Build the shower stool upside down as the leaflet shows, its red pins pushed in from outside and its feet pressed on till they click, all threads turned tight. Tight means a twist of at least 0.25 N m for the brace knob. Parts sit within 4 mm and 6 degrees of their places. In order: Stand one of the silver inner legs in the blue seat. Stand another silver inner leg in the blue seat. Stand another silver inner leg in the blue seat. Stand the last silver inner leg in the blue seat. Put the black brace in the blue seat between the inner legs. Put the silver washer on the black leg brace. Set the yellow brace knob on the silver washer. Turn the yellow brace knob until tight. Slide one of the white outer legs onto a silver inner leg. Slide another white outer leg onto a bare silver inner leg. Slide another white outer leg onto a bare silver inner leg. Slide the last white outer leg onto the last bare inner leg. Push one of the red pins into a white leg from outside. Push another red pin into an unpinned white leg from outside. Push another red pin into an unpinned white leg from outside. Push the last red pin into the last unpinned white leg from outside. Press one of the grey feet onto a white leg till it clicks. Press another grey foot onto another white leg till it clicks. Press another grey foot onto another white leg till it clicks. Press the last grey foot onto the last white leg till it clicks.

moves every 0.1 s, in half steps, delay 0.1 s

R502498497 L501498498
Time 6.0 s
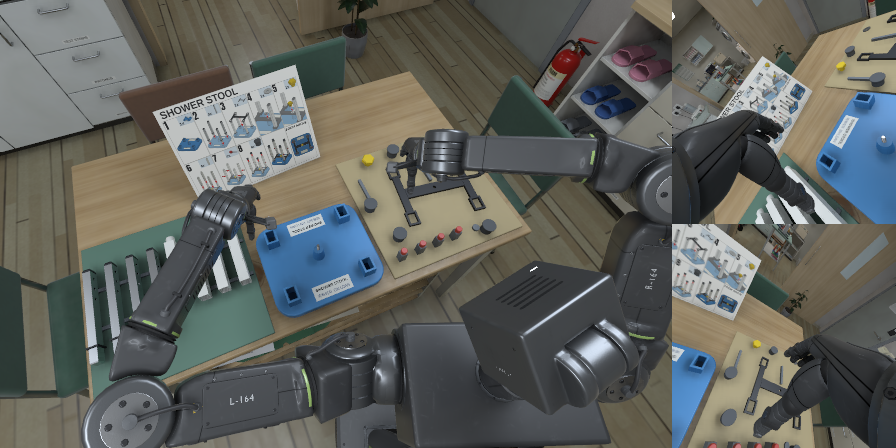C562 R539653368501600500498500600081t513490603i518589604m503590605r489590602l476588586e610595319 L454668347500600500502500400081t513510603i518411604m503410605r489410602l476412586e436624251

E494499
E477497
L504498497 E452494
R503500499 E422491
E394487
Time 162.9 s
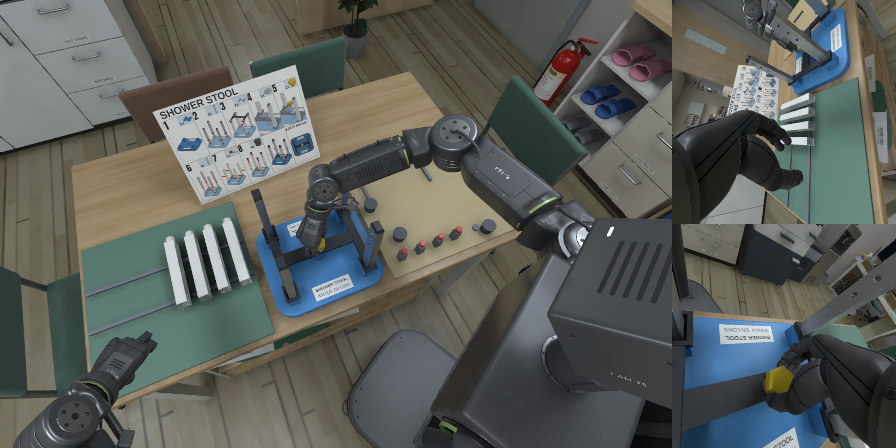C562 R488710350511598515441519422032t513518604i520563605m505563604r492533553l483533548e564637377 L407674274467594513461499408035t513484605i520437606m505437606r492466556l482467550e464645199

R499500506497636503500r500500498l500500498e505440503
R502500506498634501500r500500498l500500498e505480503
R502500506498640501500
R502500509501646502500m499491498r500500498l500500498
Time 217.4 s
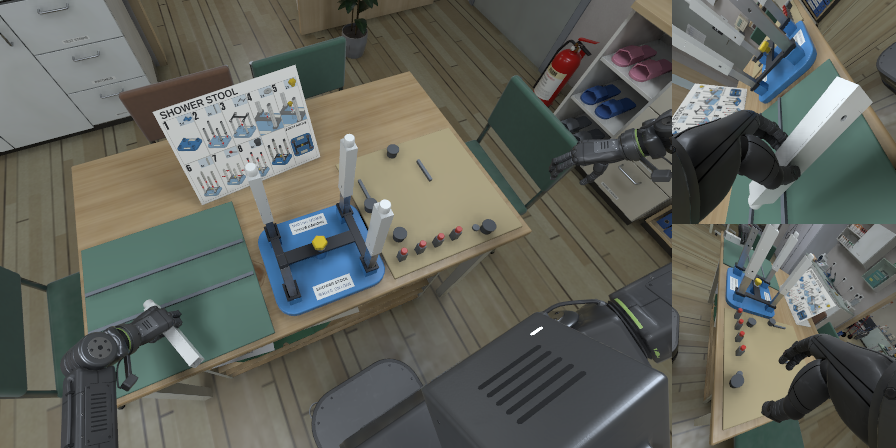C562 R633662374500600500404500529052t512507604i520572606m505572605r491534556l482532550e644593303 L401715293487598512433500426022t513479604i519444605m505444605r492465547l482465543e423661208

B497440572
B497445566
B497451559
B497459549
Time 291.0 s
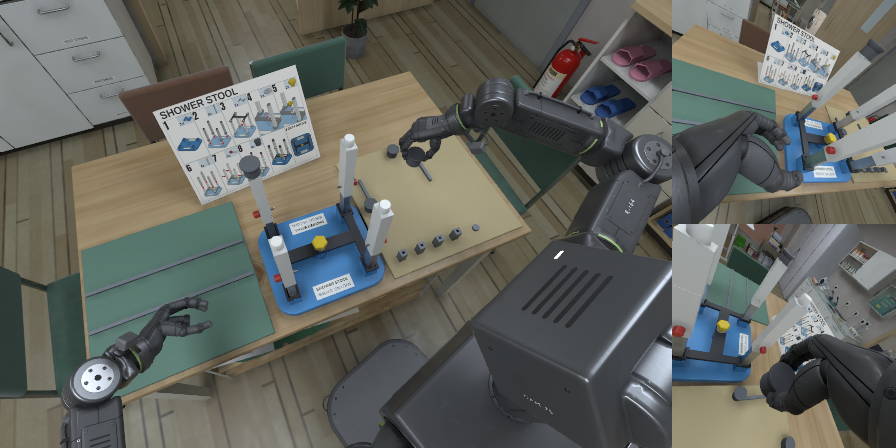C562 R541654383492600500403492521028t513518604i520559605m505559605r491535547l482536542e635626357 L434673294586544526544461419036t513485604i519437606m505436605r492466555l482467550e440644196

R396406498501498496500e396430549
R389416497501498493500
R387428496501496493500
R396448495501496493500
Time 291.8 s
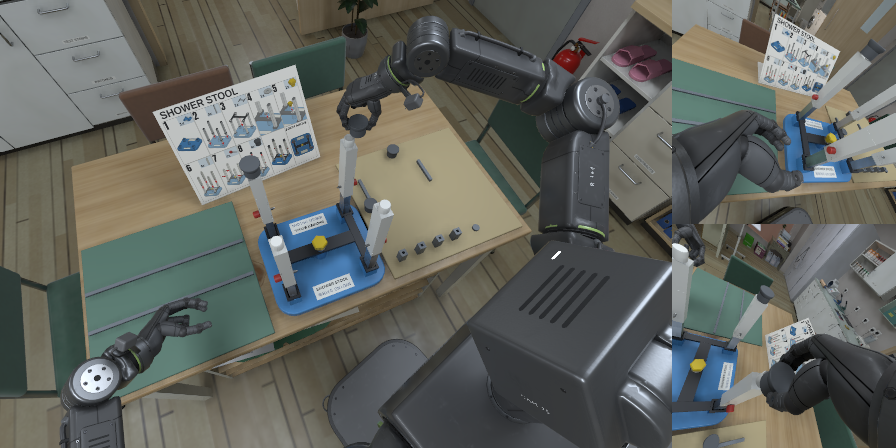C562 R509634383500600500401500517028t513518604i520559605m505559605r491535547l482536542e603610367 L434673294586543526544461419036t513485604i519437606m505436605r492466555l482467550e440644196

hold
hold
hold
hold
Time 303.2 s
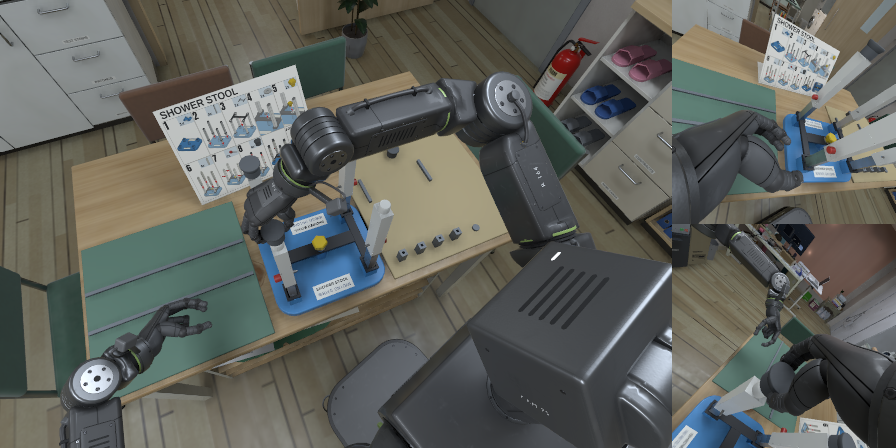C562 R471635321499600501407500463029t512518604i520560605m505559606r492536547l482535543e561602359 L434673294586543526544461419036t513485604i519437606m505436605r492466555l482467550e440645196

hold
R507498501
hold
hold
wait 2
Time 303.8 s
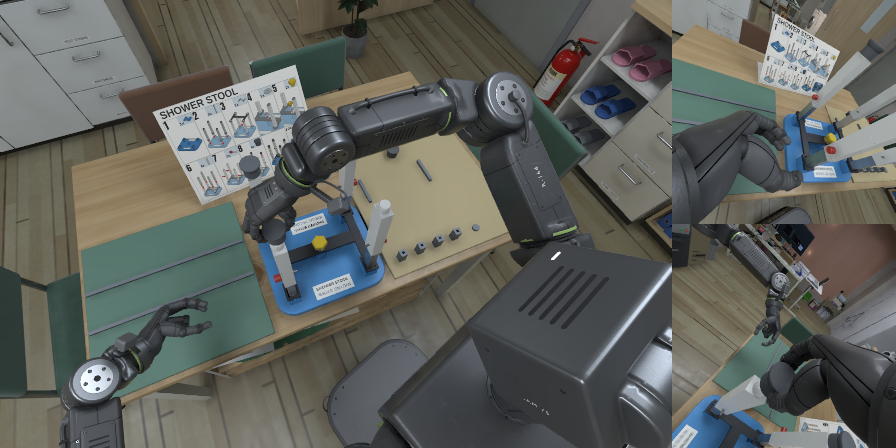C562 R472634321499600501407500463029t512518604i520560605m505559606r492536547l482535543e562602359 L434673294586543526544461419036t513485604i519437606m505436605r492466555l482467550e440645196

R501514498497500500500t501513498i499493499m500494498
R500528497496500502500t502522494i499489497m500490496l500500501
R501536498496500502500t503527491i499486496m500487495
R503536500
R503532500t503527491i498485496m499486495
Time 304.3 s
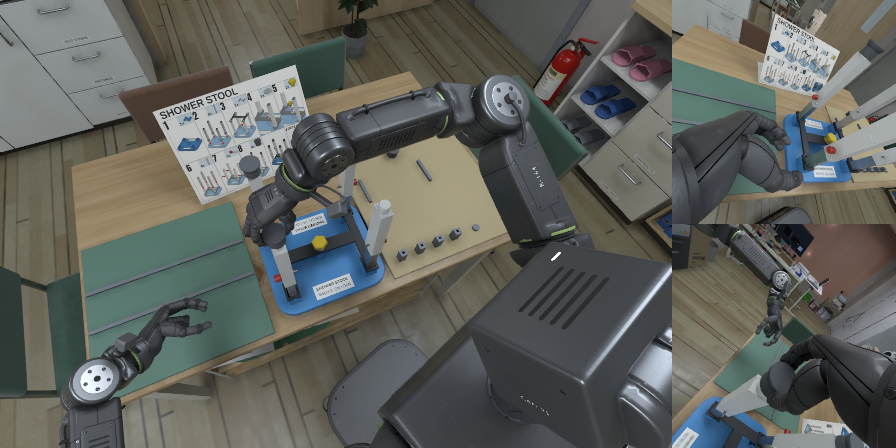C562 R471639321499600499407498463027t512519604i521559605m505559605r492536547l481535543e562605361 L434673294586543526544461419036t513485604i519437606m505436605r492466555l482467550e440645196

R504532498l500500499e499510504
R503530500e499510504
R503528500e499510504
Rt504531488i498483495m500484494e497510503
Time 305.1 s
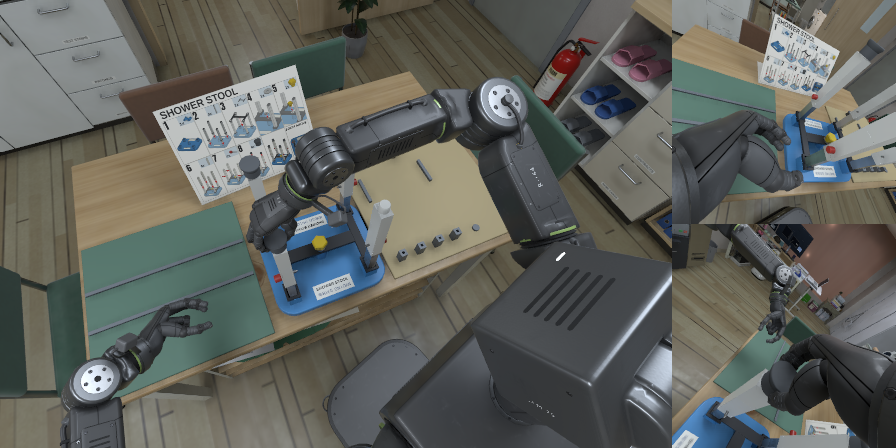C562 R471644321498600499407498463026t511519604i520558605m505558604r492536547l481535543e562606361 L434673294586543526544461419036t513485604i519437606m505436605r492466555l482467550e440645196

R504482501
Rt505534485i499482494m500483493
Rt505537483i498480493m500481492
hold
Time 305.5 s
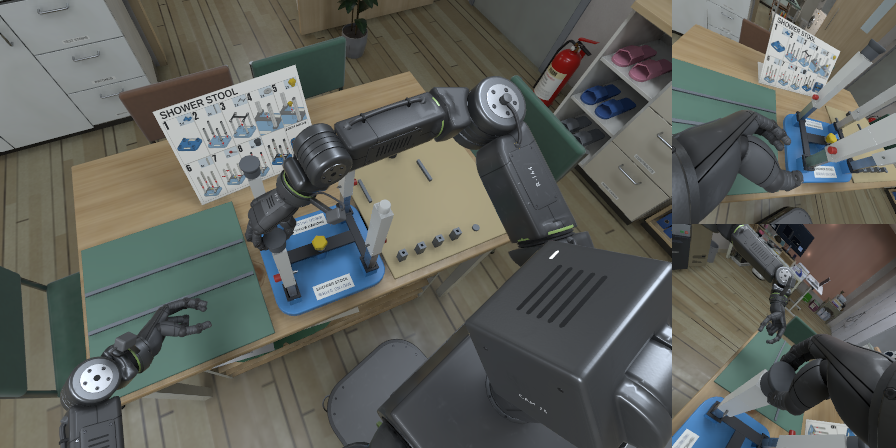C562 R471643321499600498407498463027t512519604i520559605m505558605r492536547l481535543e562606361 L434673294586543526544461419036t513485604i519437606m505436605r492466555l482467550e440644196

hold
R504496498t502526491i499487496m499487495
R503502500t500506499i500497499m499497499
R503502500t500499500i500501500m500501500
Rt500499500i500501500m500501500
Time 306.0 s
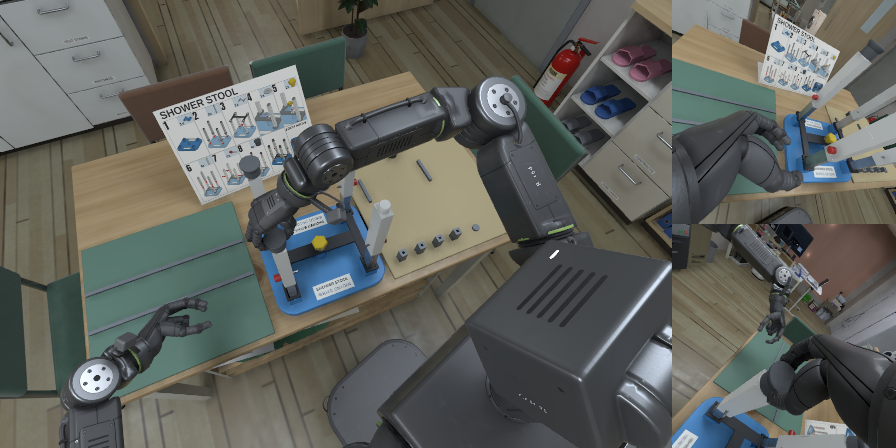C562 R471643321498600498407498463029t512518604i520560605m505559605r492536547l481535543e562606361 L434673294586543526544461419036t513485604i519437606m505436605r492466555l482467550e440644196

R503500500t500499500i500502500m500502500
R503498500t500499500i500502500m500502500
R503496500t500493499i500507500m500506500r500500501l500500501
R503492500t501489499i500511500m500511500r500499504l501497503
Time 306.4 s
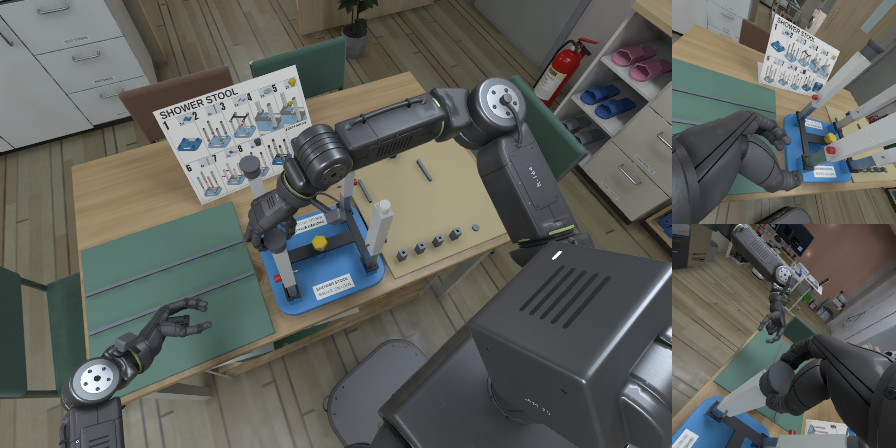C562 R471643321499600498407498463033t512516605i520562605m505561605r492536547l481535543e562606361 L434673294586543526544461419036t513485604i519437606m505436605r492466555l482467550e440644196

R503472500t501490500i500510500m500510500r500499503l500499503
R507450503i500505500m500507500r500499505l501499505
R528436520502506501500t500498501e525472497
R552438540503512500500t500501500i499499500m500501500r500500503l501499503e553472507
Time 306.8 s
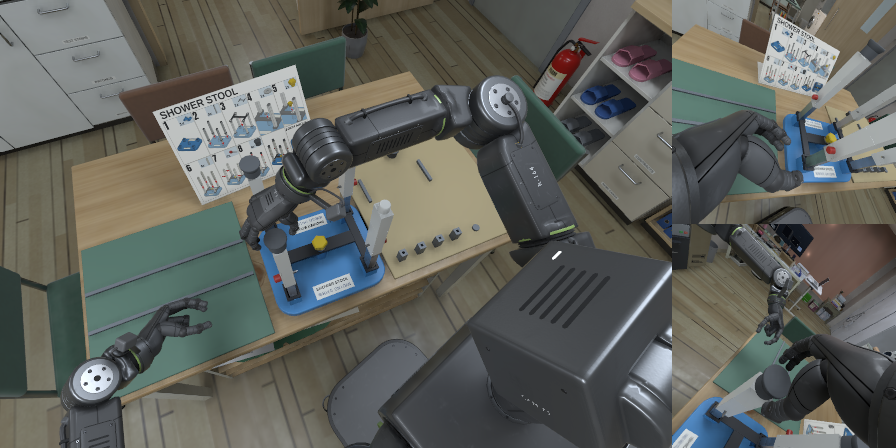C562 R471639321499600499407498463054t513505604i520572605m505572605r492535551l482533546e562605360 L434673294586543526544461419036t513485604i519437606m505436605r492466555l482467550e440644196

R581462566503518500500t500502500m500499500l500500501e585482520
R598490579503520500500m500499500r500500502l500500501e604500528
R606514589503522500500l500500501
R609524588503524500500
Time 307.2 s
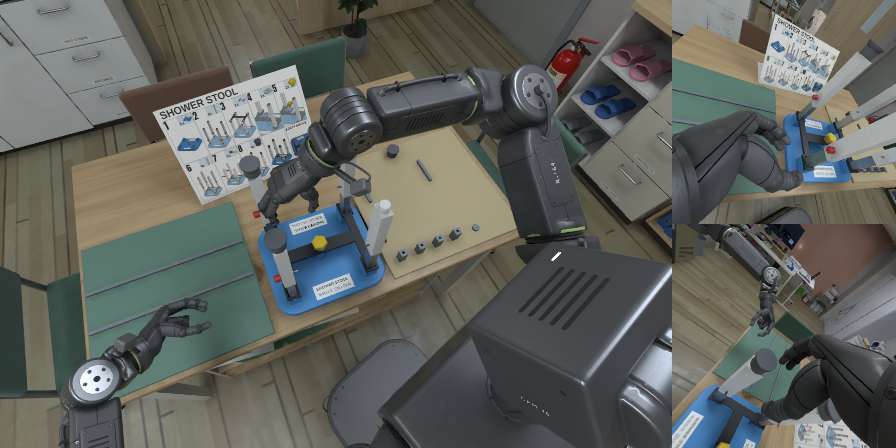C562 R484632332498600500404498473053t513507604i520572605m505572605r492535555l482533549e580602365 L434673294586543526544461419036t513485604i519437606m505436605r492466555l482467550e440644196

R610532587501524498500r500499501
R608536585501526498500e620538510
R608542585500526500500e620542502
R607544584498528499500e616544494
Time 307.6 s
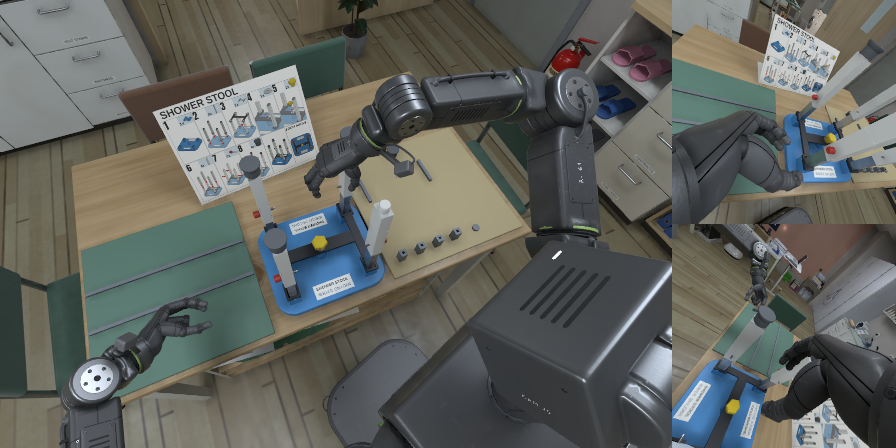C562 R502637348498600502401498488053t513507604i519572605m505572605r492534556l482533550e601608367 L434673294586543526544461419036t513485604i519437606m505436605r492466555l482467550e440644196

R607550584497528500500e614552487
R604552584496530499500e607550479
R601558585494530501500
R597562584493532499500
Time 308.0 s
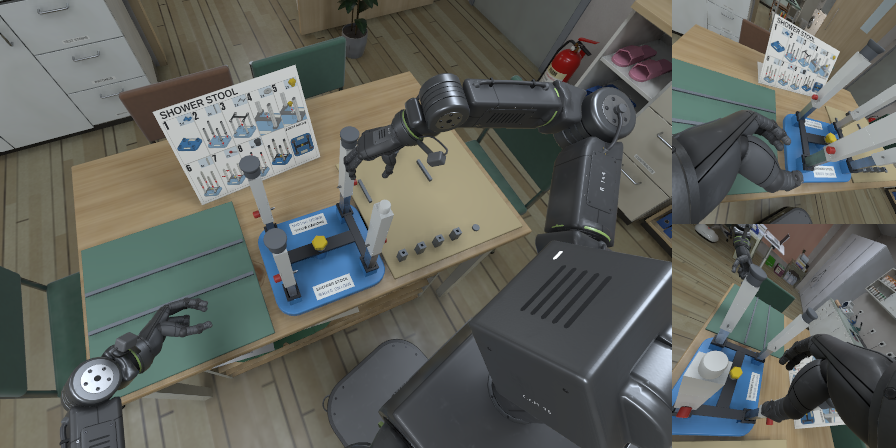C562 R520645362497600500400497505053t513507604i519572605m505572605r492534556l482533550e621617364 L434673294586543526544461419036t513485604i519437606m505436605r492466555l482467550e440644196

R591568584492534501500
R586572585492536501500
R577578589492538501500
R571582591492538501500
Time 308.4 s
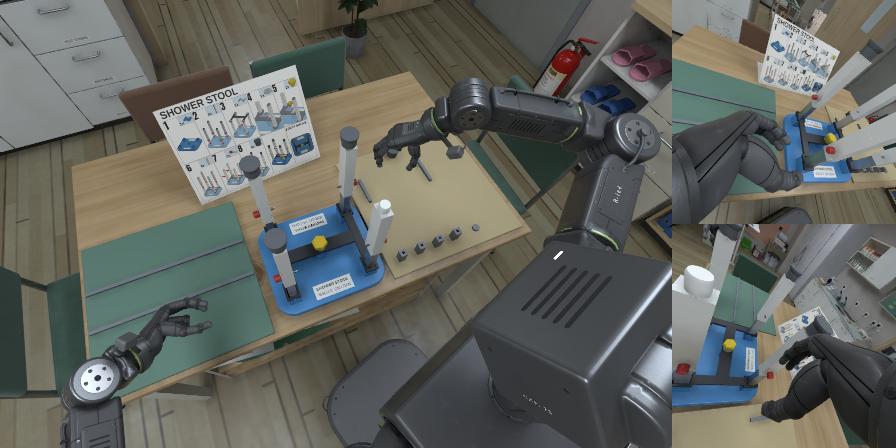C562 R534656375495600496403496522053t513507604i519572605m505572605r492534556l482533550e631625359 L434673294586543526544461419036t513485604i519437606m505436605r492466555l482467550e440644196

R558586594493538502500
R550588597494538501500
R537590600496538499500
R529590604497536497500
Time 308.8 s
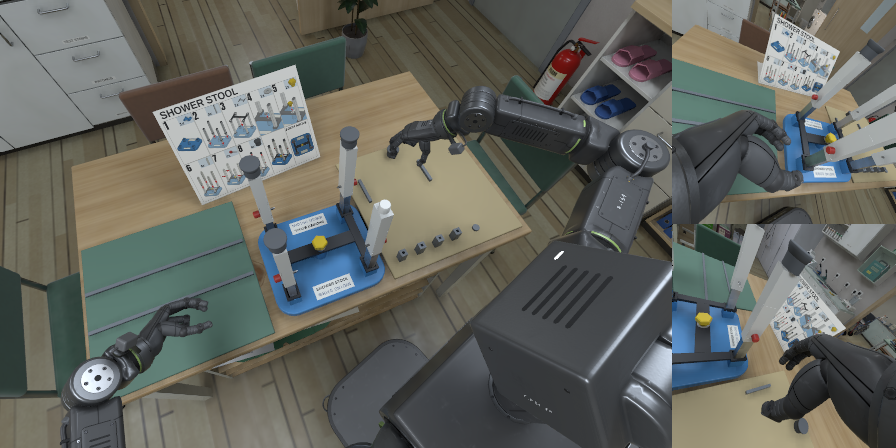C562 R545672393493599491411497546052t513507604i519572605m505572605r492534556l482533550e637631356 L434673294586544526544461419036t513485604i519437606m505436605r492466555l482467550e440645196

R521588604500534497500e463506524
R514588607503532497500e454504532
R508586607504532495500e441506537
R507586609505530494500e432512540
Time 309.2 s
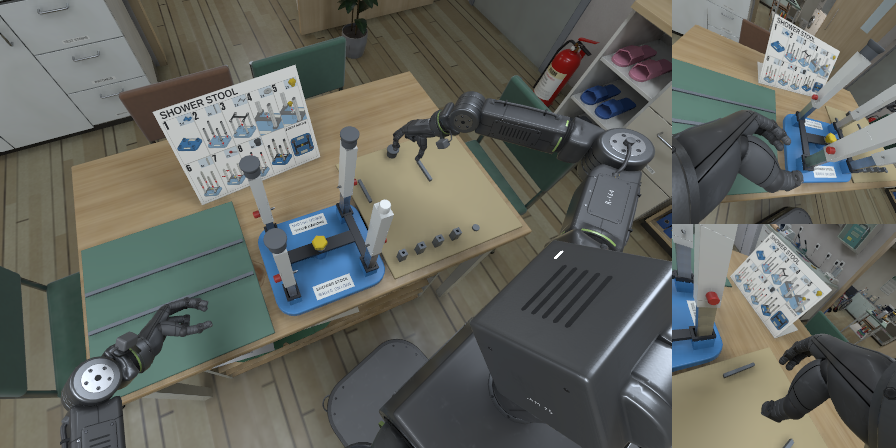C562 R549688412493599491422500563052t513507604i519572605m505572605r492534556l482533550e630632361 L434673294586544526544461419036t513485604i519437606m505436605r492466555l482467550e440644196

R504584609506530492500e422516539
R501584609509528492500
R500582605509528492500
R499580597509526492500
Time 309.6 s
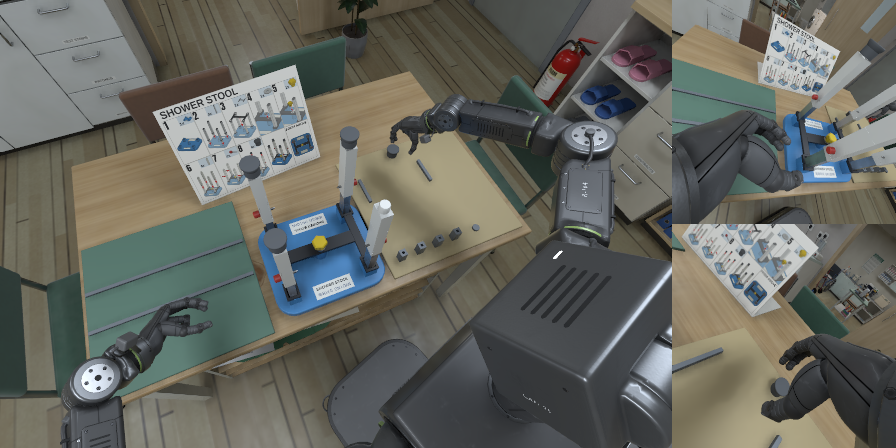C562 R550703431496600494434502575052t513507604i519572605m505572605r492534556l482533550e616636367 L434673294586544526544461419036t513485604i519437606m505436605r492466555l482467550e440645196

R498570578509524492500
R499560558508520493500
R498544537507516498500
R498530522506510499500
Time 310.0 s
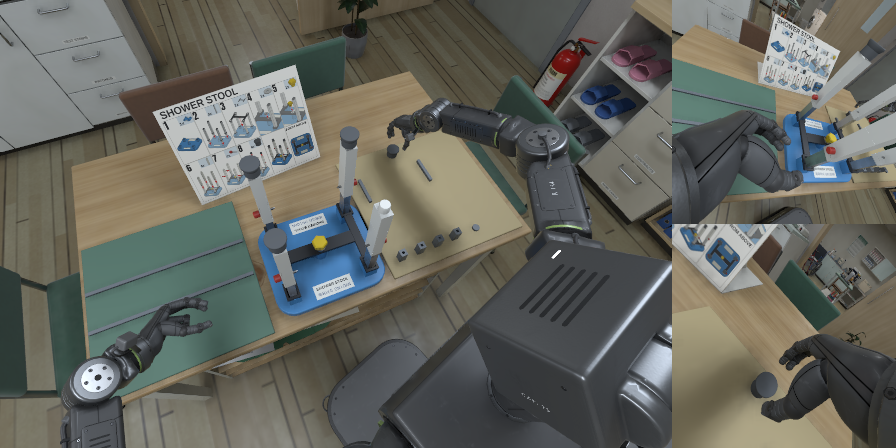C562 R550714443499600497444502583052t513507604i519572605m505572605r492534556l482533550e605641370 L434673294586544526544461419036t513485604i519437606m505436605r492466555l482467550e440645196

R497518510504506498500
hold
R497502500
hold
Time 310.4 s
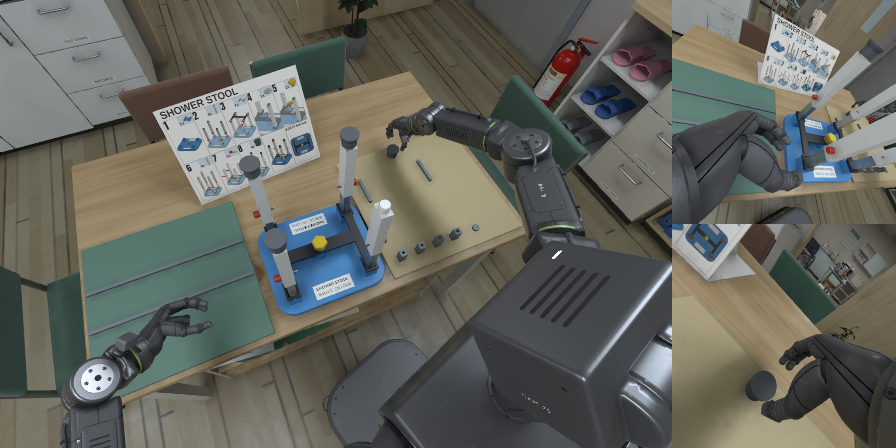C562 R550718447500600499448501586052t513507604i519572605m505572605r492534556l482533550e600645370 L434673294586544526544461419036t513485604i519437606m505436605r492466555l482467550e440645196

hold
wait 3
R498498496
hold
hold
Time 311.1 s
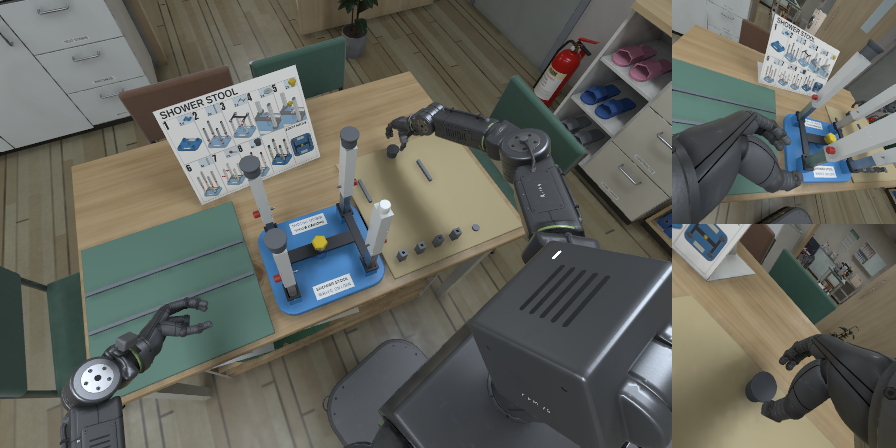C562 R549718447500600500448500586052t513507604i519572605m505572605r492534556l482533550e600645370 L434673294586544526544461419036t513485604i519437606m505436605r492466555l482467550e440645196

hold
R503518497
R503540497
R501554496
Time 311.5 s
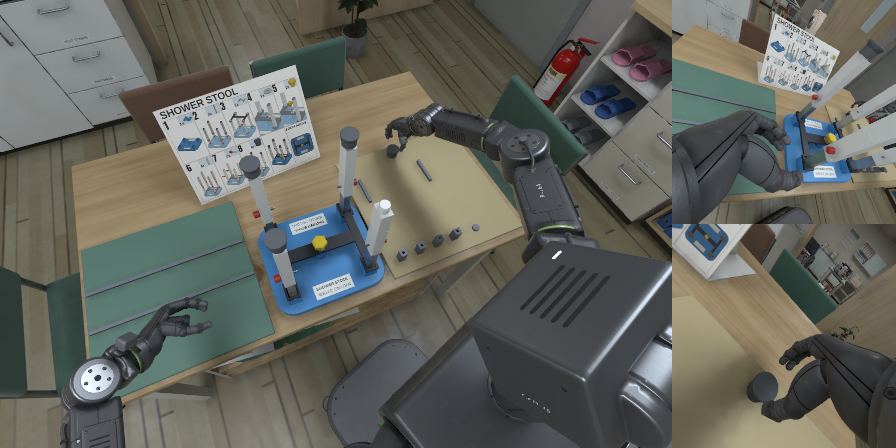C562 R549721447500600500448500586052t513507604i519572605m505572605r492534556l482533550e599646370 L434673294586544526544461419036t513485604i519437606m505436605r492466555l482467550e440645196

R500554497502502501500t500503500i500497500m500497500
R501538498t500505500i500495500m500495500
R501524498t500505500m500495500
Rt500505500i500495500m500495500
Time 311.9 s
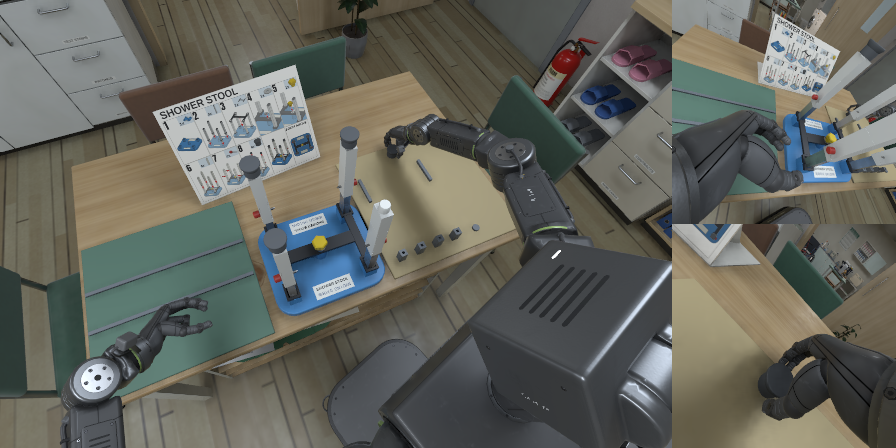C562 R549729447500600500449500586044t513511604i519567605m505568605r492534556l482533550e596652369 L434673294586544526544461419036t513485604i519437606m505436605r492466555l482467550e440645196

Rt500504500i500495500m500495500
Rt500504500i500495500m500495500
Rt500504500i500495500m500495500
Rt500504500i500495500m500495500
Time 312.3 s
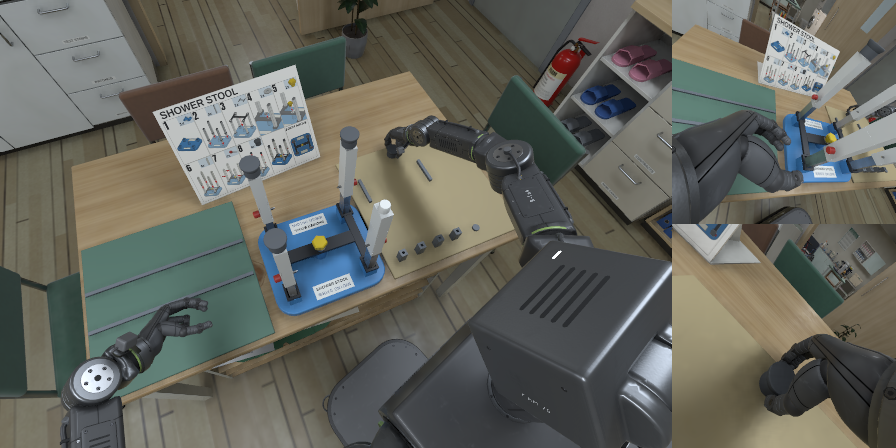C562 R549729447500600500449500586034t513515604i519562605m505562605r492534556l482533550e596652369 L434673294586544526544461419036t513485604i519437606m505436605r492466555l482467550e440645196

Rt500504500i500495500m500495500
R501498496t500499500i501500500m500495500
Rt500504499i500498499m500498499r500500499
Rt500511498i500495499m500497498r500500498l500500499
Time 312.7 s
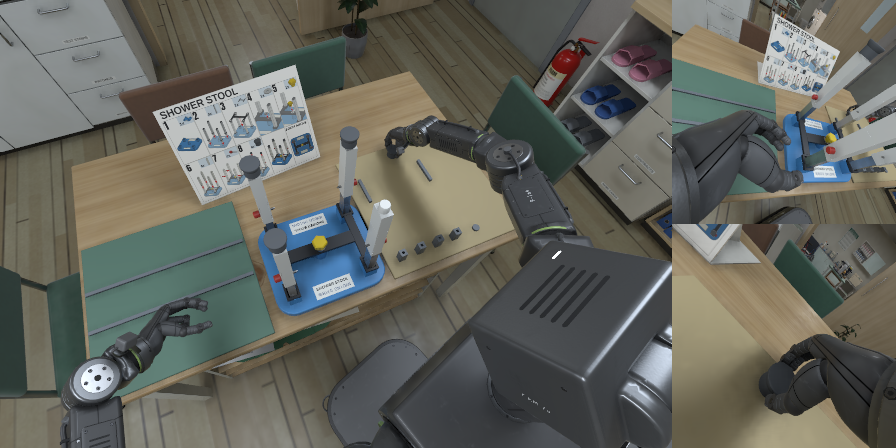C562 R549729446500600500449500586032t513515605i520560605m505558606r492534556l482533550e596652369 L434673294586544526544461419036t513485604i519437606m505436605r492466555l482467550e440645196

Rt501513498i499495499m500497498r500500497l501500498
R501492498t501511498
R501466498499498502500t501511498i499494499m500494499r500500498l501500498
R501434493499494502500r500500498l500500498e528454507
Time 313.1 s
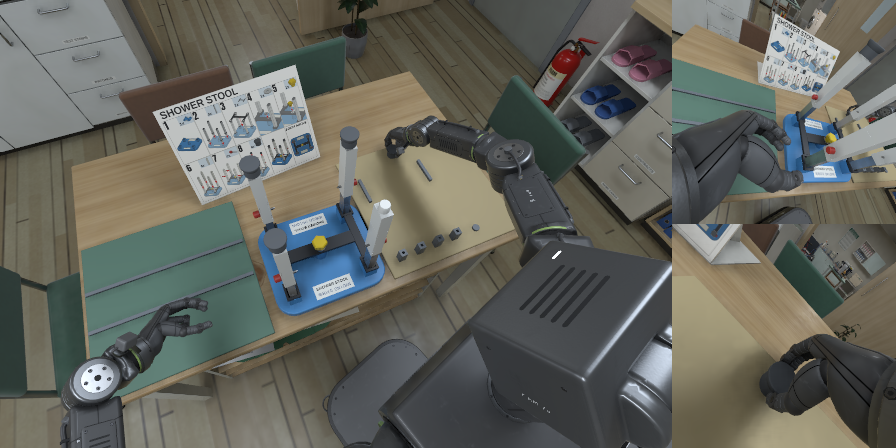C562 R549729446500600500449500586029t513518604i520560605m505559605r492534553l483533548e596652369 L434673294586544526544461419036t513485604i519437606m505436605r492466555l482467550e440645196

R496408473499482502500i499493498m500494498r500500498l500500498e553434504
R489396447497468500500t501512498r500500498l500500498
R483398422497456500500t501513497i499492498m500493497r500500498
R480402407497452500500t502515497r500500498l500501498
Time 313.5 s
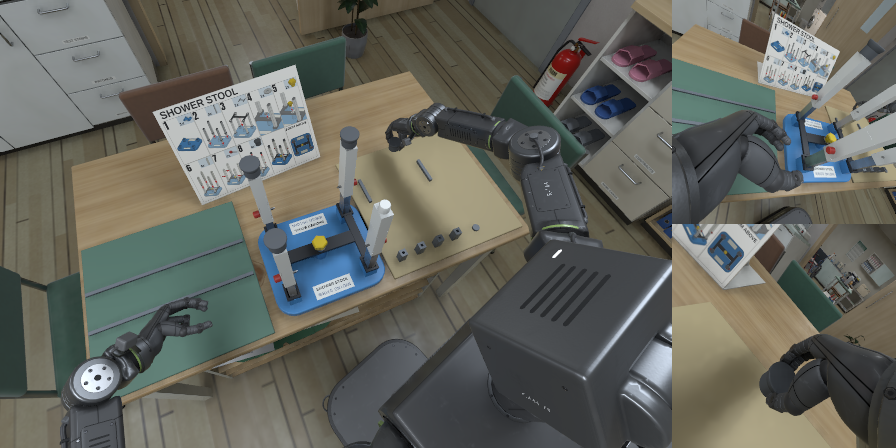C562 R548714442500600500439500579029t513517604i520559605m505558605r492533551l482533546e604642370 L434673294586543526544461419036t513485604i519437606m505436605r492466555l482467550e440644196

R475406397497450500500r500500498
R473408393496450502500r500501498
R470406394497452503500t501515497l500501499
R470406394499452502500
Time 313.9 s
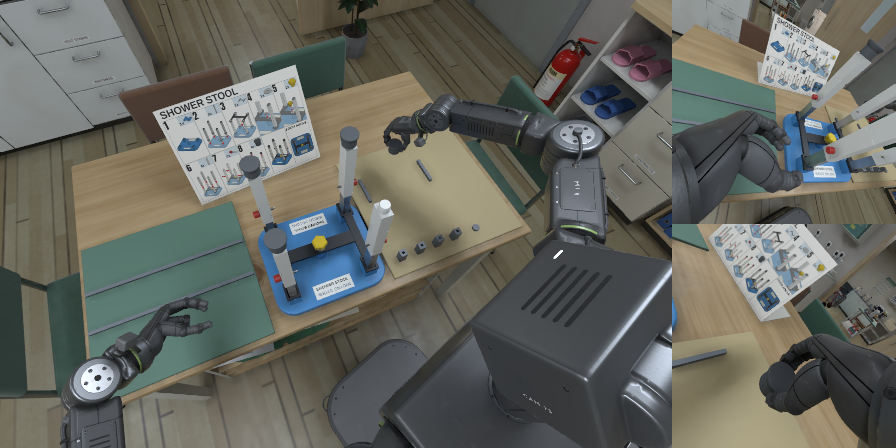C562 R543696422500600499417500556029t513518604i520559605m506558605r492534548l482534544e620634366 L434673294586543526544461419036t513485604i519437606m505436605r492466555l482467550e440644196

R468402397500454503500e534472484
R467400398500456503500r499501499l500501499
R467398401502458504500
R469398402502460504500
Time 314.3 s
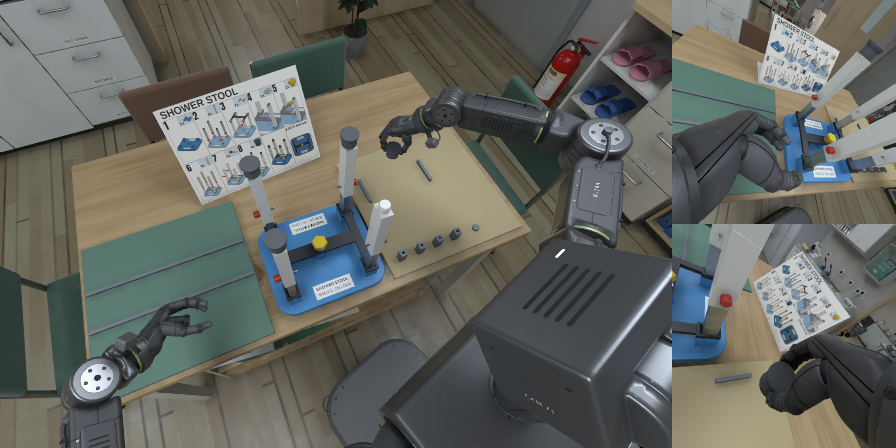C562 R537680405498600500406498533028t513518604i520559605m506558605r492535547l482535543e626629363 L434673294586543526544461419036t513485604i519437606m505436605r492466555l482467550e440644196

R469398402502462504500
R469396402502464504500
R470396404502464504500
R471398402502464501500e487468503
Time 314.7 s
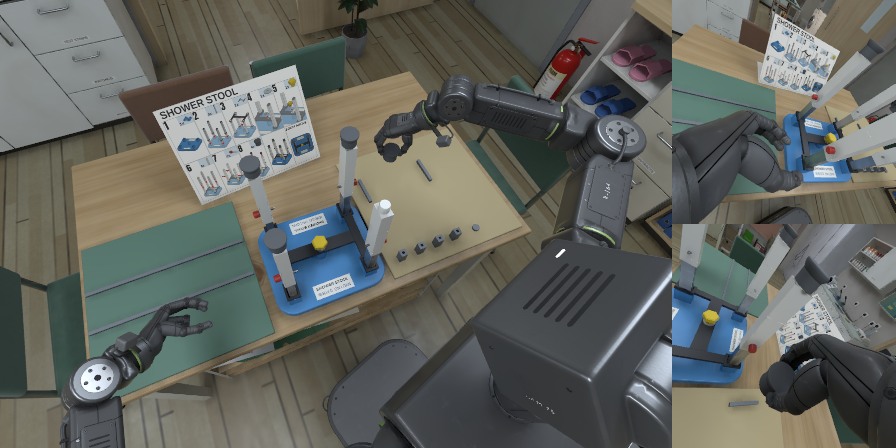C562 R532662389496600502401496512028t513518604i520559605m506558605r491535547l482535543e627626362 L434673294586543526544461419036t513485604i519437606m505436605r492466555l482467550e440644196

R472402398502466501500e485464503
R473404393502466501500
R474408389500466500500
R477414386500466497500
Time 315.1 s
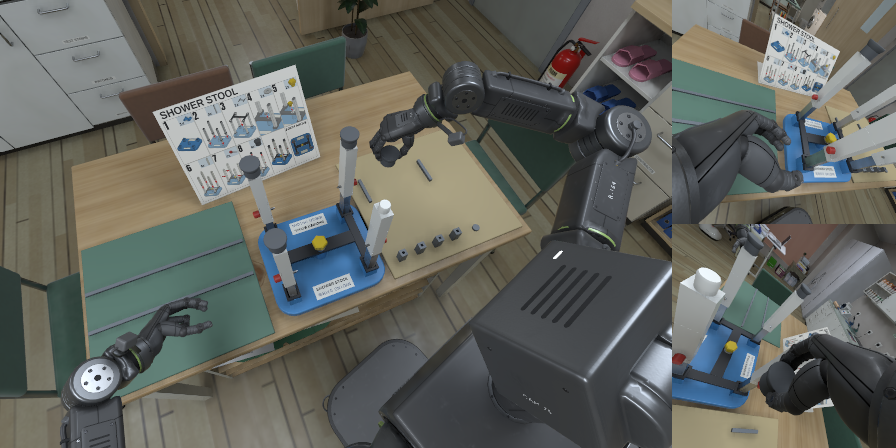C562 R527646371495600503400495492028t513518604i520559605m506558605r491535547l482535543e624620363 L434673294586544526544461419036t513485604i519437606m505436605r492466555l482467550e440644196

R481424381498466496500
R483436378497466495500
R487454386495468493500
R490472402495474493500e465468505
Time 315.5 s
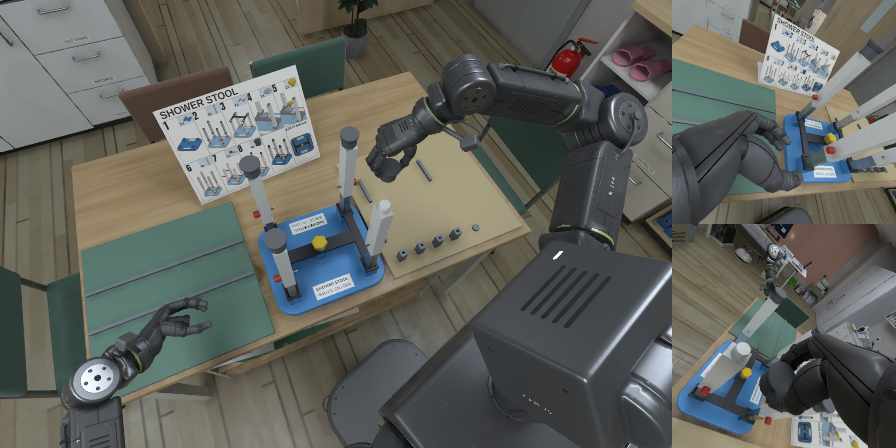C562 R524634352497600502404498473028t513518604i520559605m506558605r491535547l482535543e618614364 L434673294586543526544461419036t513485604i519437606m505436605r492466555l482467550e440644196

R495490427497480495500
R498502452497488497500
R500508472
R500506487497496500500
